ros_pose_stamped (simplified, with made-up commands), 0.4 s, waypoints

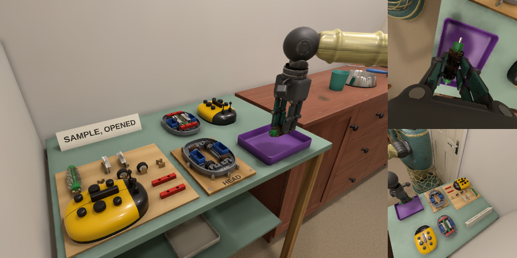R 604 -465 903, 1 0 -100, 98 -22 1, 29. Camera 336 172 1244, 63 -60 -49, -69 -72 -1
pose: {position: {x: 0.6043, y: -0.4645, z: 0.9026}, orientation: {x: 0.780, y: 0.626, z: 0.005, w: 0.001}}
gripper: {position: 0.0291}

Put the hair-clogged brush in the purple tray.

pose: {position: {x: 0.6042, y: -0.4633, z: 0.8605}, orientation: {x: 0.783, y: 0.622, z: 0.005, w: 0.001}}
gripper: {position: 0.0178}
